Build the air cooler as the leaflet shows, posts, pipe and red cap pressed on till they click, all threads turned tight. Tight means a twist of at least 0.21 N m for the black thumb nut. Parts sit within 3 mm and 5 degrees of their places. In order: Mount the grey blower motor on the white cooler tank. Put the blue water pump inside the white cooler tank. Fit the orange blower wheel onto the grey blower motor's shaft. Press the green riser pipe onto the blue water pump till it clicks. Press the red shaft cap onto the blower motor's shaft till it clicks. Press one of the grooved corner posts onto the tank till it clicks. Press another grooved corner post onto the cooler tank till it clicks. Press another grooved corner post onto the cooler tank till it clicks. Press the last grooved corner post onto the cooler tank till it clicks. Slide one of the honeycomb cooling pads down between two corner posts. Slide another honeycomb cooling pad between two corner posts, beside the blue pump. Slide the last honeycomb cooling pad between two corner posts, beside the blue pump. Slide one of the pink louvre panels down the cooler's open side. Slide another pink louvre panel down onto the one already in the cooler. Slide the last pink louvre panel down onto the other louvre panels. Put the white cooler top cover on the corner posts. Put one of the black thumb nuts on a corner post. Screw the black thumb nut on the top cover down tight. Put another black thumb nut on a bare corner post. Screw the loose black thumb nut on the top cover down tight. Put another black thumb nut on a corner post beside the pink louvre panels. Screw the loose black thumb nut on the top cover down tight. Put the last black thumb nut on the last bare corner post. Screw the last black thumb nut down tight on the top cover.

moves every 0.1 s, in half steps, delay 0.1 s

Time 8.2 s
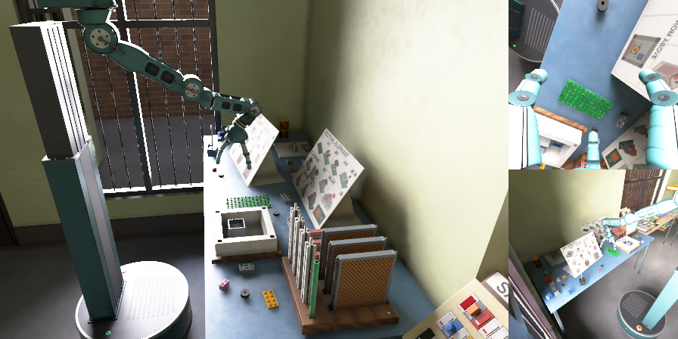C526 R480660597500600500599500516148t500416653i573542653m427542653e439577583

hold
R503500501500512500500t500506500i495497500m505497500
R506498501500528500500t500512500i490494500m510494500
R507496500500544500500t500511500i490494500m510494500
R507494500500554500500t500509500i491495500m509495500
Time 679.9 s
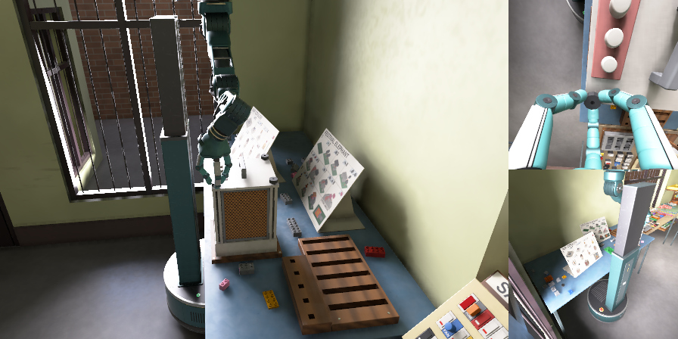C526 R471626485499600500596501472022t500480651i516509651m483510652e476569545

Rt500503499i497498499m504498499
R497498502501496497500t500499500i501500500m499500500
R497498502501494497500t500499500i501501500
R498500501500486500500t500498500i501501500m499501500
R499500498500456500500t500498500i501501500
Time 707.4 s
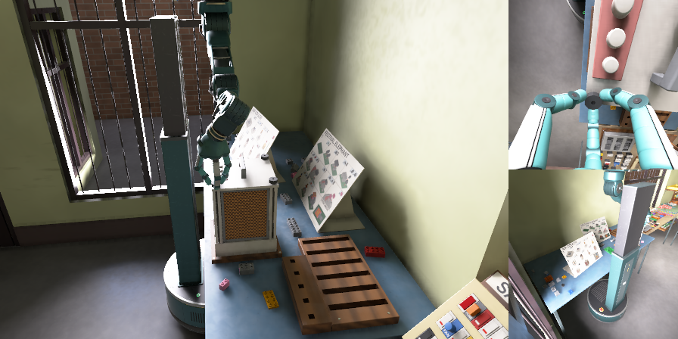C526 R470627485500600500596500473026t500479651i519511652m481511652e475568545

R500486500t500500501
R500478500t500501500
R500476500t500501500
R500484500t500499500i501501500
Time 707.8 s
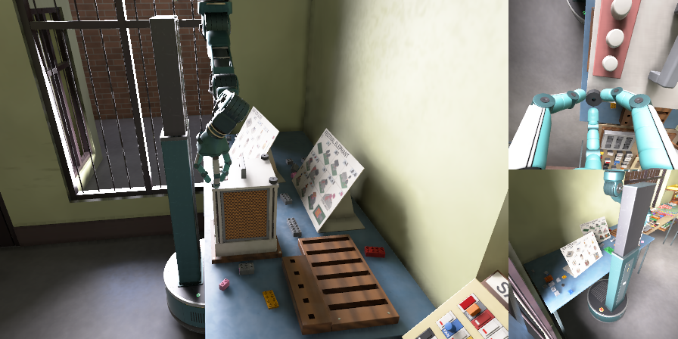C526 R470623485500600500596500472028t500479651i519511651m480512652e475568545

R501494502t500497501i502501501m499501500
Ri503501501
Rt500497501
R500500500500498500500t500496501i503502501m498501501
R501496494500486500500
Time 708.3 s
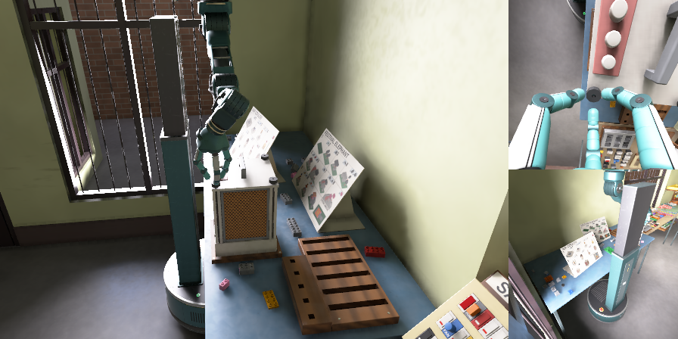C526 R470622485500600500596500473033t500475652i521512652m478512652e475568545

R503492486500470500500
R503482479500456500500m499501500
R503470476500450500500
R505454475500448500500
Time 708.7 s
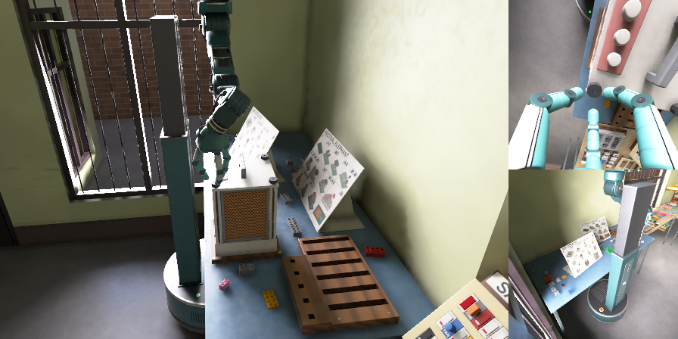C526 R470619481500600500600500496037t500473652i523513653m477513653e476569545

R505440475500448500500
R504426473499448498500
R503422476499452498500
R500448486500470500500
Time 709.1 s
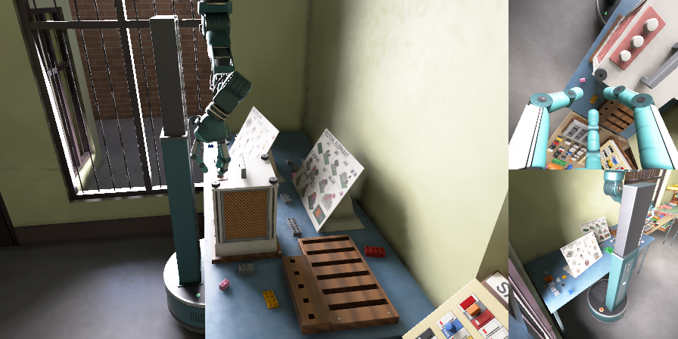C526 R472606476500600500595500532037t500473652i523513653m476514653e476566544

R499480496498488501500
hold
R501500502500500500500
hold
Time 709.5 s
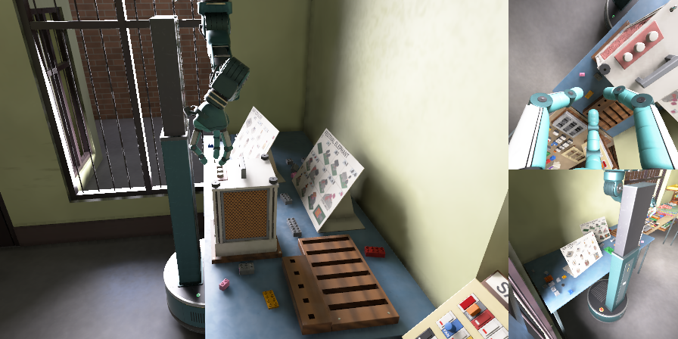C526 R471602475500600500591500541037t500473652i523513653m476514653e476566544

R500500500
B494500502
B485500506
B473500512
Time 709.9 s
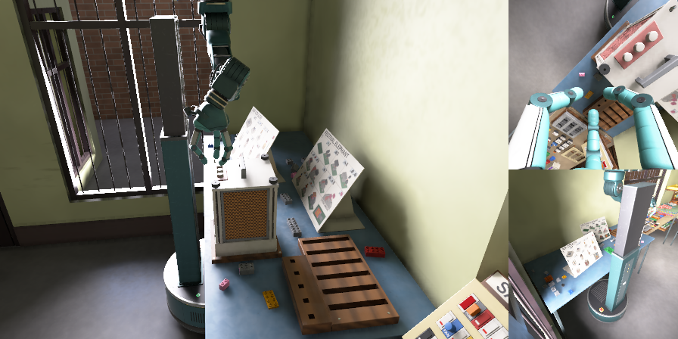C526 R471602475500600500591500541037t500473652i523513653m476514653e474566543

B462499516
B452499520
R493500500 B444499523
B438499525
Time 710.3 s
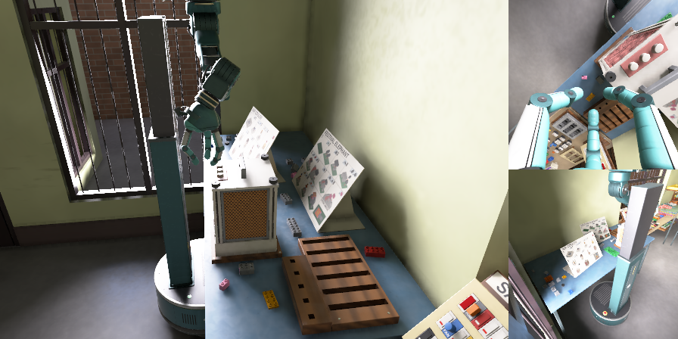C526 R461602474500600500589500546037t500473652i523513653m476514653e460566542

R500500500 B433498528
B431498529
B430498528
B431498527
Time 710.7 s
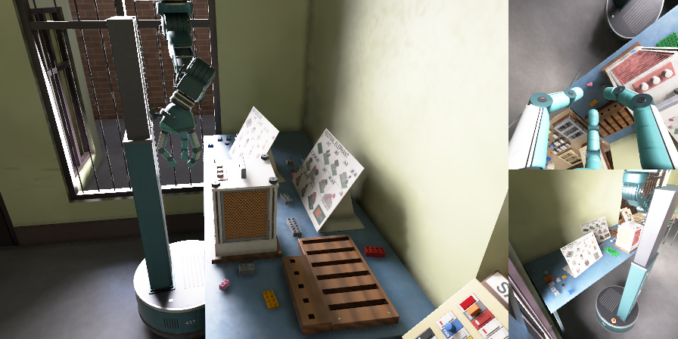C526 R445602471500600500585500553038t500473652i523513653m476514653e438566539

B433498527
B439498525
B446499521
B454499518
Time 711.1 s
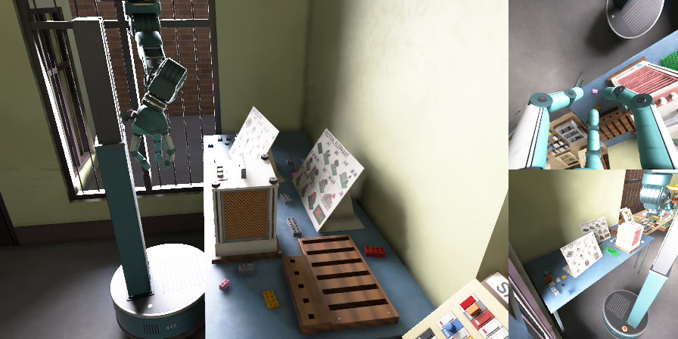C526 R429602467500600500581500559038t500473652i523513653m476514653e418566534

R506500501 B463499514
B474500511
B485500505
B496500504
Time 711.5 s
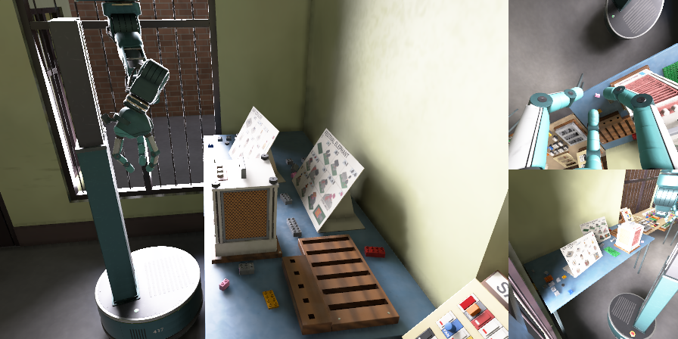C526 R421602463500600500579500562038t500473652i523513653m476514653e409566531

B504500510
B511500522
B516500535
R505500504 B521501547
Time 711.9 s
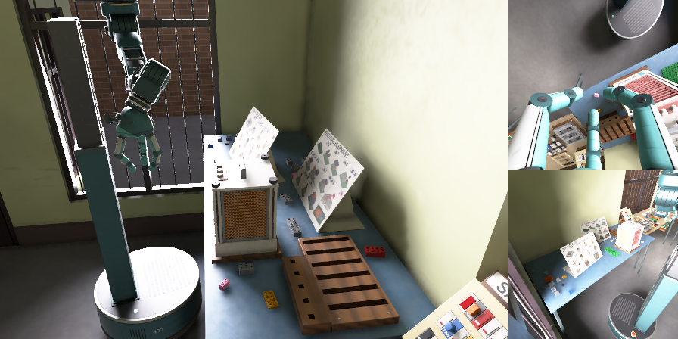C526 R428602467500600500576500565038t500473652i523513653m476514653e415566535

B525501556
B529502564
B532502571
B535502577
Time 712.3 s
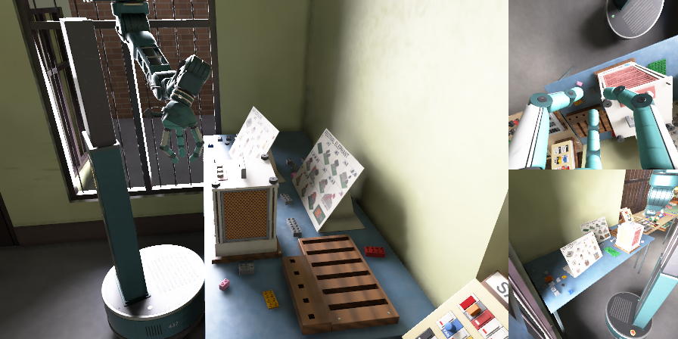C526 R458602485500600500564500577038t500473652i523513653m476514653e435566551

R502498503 B537503580
R501498504 B538503583
B538503584
B537503580
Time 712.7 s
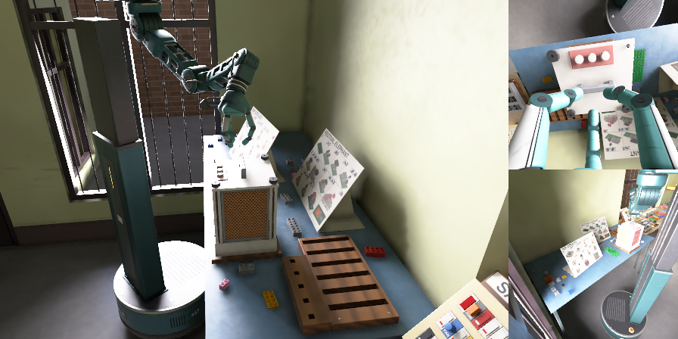C526 R494602518500600500545500589038t500473652i523513653m476514653e456566578

B536503577
B533503572
B530502564
B526502555
